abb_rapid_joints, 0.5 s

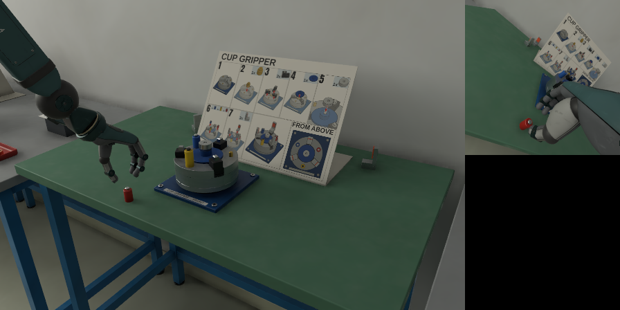R joints -27 13 140 -10 0, 429 202 73, 0 0 -100, 90 44 0, 34, tips 15 22 124, 24 71 126, 6 71 125. Torso joints 626. Base. Camera 483 -649 505, 21 88 -43, 97 -24 -3
MoveAbsJ [-26.6,13.3,140.0,-10.1,0.3], vmax, fine, tool0;
g_MoveTo 33.5;
Set_thumb [15.1,22.4,124.0];
Set_index [24.3,71.2,125.6];
Set_middle [6.0,70.7,125.3];
Set_torso [626.4];
Set_base [0.0,0.0,0.0];

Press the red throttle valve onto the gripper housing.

MoveAbsJ [-26.7,15.4,139.9,-12.1,0.4], vmax, fine, tool0;
g_MoveTo 29.9;
Set_thumb [15.1,25.4,124.0];
Set_index [23.3,68.2,125.6];
Set_middle [6.0,67.7,125.3];
Set_base [-0.2,0.0,0.0];
